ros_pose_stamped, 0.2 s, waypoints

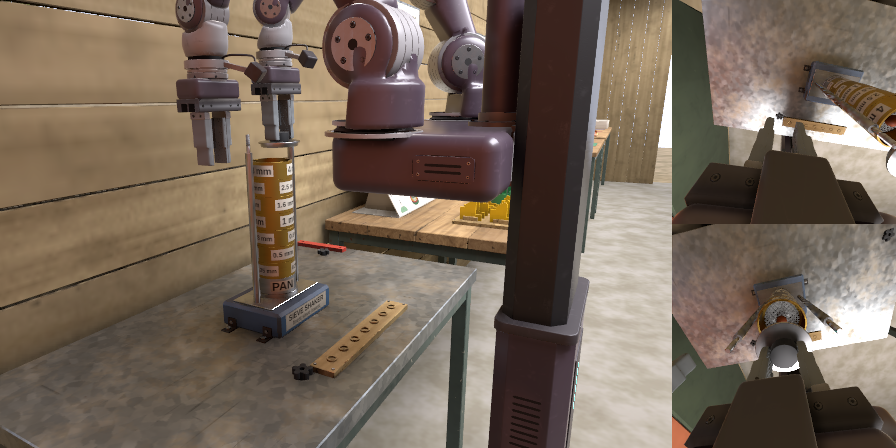R 355 1 1150, -2 -1 -100, -1 -100 1, 36. L 355 184 1123, 0 0 -100, -1 -100 0, 28. Base. Camera -226 785 1210, 49 -84 -24, -87 -50 -2
right_pose: {position: {x: 0.3553, y: 0.0009, z: 1.1496}, orientation: {x: 1.000, y: -0.005, z: -0.008, w: 0.004}}
right_gripper: {position: 0.0364}
left_pose: {position: {x: 0.3553, y: 0.1837, z: 1.1226}, orientation: {x: 1.000, y: -0.005, z: -0.002, w: 0.000}}
left_gripper: {position: 0.0281}
base: {forward: 0.0000, left: 0.0000, turn_left: 0.000}

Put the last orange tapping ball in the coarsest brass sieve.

right_pose: {position: {x: 0.3784, y: 0.0002, z: 1.1489}, orientation: {x: 1.000, y: -0.005, z: -0.004, w: 0.003}}
right_gripper: {position: 0.0242}
left_pose: {position: {x: 0.3557, y: 0.1833, z: 1.1224}, orientation: {x: 1.000, y: -0.005, z: -0.002, w: -0.002}}
base: {forward: -0.0002, left: 0.0000, turn_left: 0.000}
